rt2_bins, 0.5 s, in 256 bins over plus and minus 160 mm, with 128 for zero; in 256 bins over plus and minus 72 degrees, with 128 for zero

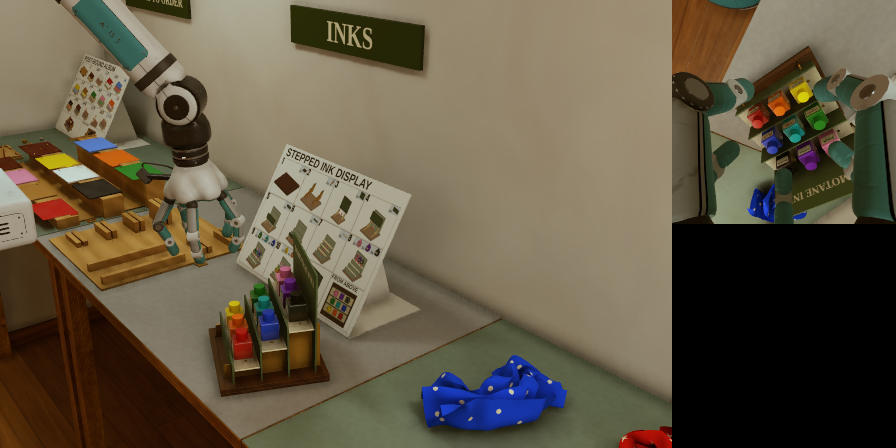R 409 -229 1090, 8 -1 -100, 95 -30 8, 90, tips 0 -53 147, 50 -16 147, 31 43 147, -31 43 147, -50 -16 147. Base. Camera -87 -1325 1617, 53 75 -38, 82 -58 0

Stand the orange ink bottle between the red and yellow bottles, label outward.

1 128 128 128 128 128 128 110 128 128 128 128 128 128 128 128 128 128 128 128 128 128 128 128 128 128
